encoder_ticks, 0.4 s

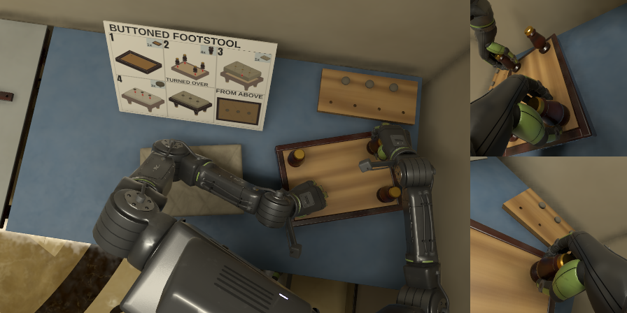R joints 39 32 -46 90 45 -62 6, 543 -142 72, -2 0 -100, 85 53 -2, 33, tips 15 24 124, 21 72 126, 4 73 125, -13 65 121, -28 68 109. L joints 28 15 -74 123 7 -87 44, 295 -66 78, -1 1 -100, -80 60 1, 43, tips 15 -19 124, 21 -78 125, 4 -76 126, -12 -74 122, -28 -75 110. Torso joints 452. Base. Camera 129 47 1236, 15 10 -98, 55 -83 0
2492,2415,1523,3068,2561,1346,2120,33,15,24,124,21,72,126,4,73,125,-13,65,121,-28,68,109,2365,2220,1209,3444,2127,1054,2548,43,15,-19,124,21,-78,125,4,-76,126,-12,-74,122,-28,-75,110,452,0,0,2048

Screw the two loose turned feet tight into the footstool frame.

2493,2415,1523,3067,2562,1344,2119,18,17,58,111,20,49,119,5,58,121,-13,65,121,-28,68,109,2363,2217,1209,3444,2123,1049,2552,23,16,-37,120,21,-66,123,4,-68,124,-12,-69,122,-28,-71,110,452,0,0,2048
